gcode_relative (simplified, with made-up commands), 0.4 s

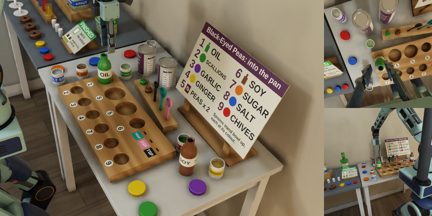R 495 203 191, 0 0 -100, 0 -100 0, 45. Base. Camera 21 -940 951, 41 64 -65, 86 -50 5

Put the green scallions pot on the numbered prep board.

G91 G1 X53.5 Y14.0 Z-50.8 A0.0 B0.0 C0.0 S60.2
